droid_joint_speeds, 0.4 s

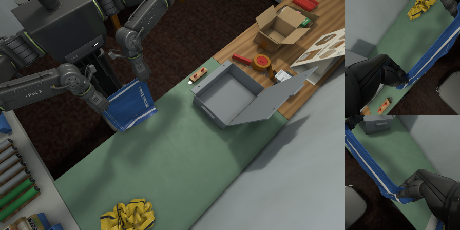R joints 119 42 -109 128 90 -72 74, 399 -96 299, -33 -6 -94, 93 18 -34, 0, tips 12 33 106, 18 44 106, 4 42 108, -11 38 103, -23 40 92. L joints 118 43 -108 128 90 -74 74, 400 102 300, -33 6 -94, -93 17 34, 0, tips 12 -32 106, 16 -43 106, 3 -42 106, -11 -38 102, -23 -40 92. Torso joints 781. Base. Camera 821 -70 951, -26 23 -94, 67 74 -1

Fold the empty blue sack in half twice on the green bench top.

[0.57, -0.12, -0.28, -0.11, 0.59, 0.08, -0.23, 1.00, 0.000, 0.000, 0.000, 0.000, 0.000, 0.000, 0.000, 0.000, 0.000, 0.000, 0.000, 0.000, 0.000, 0.000, 0.000, 0.58, -0.09, -0.29, -0.08, 0.56, 0.10, -0.22, 1.00, 0.000, 0.000, 0.000, 0.000, 0.000, 0.000, 0.000, 0.000, 0.000, 0.000, 0.000, 0.000, 0.000, 0.000, 0.000, -0.002, 0.000, 0.000, 0.000]
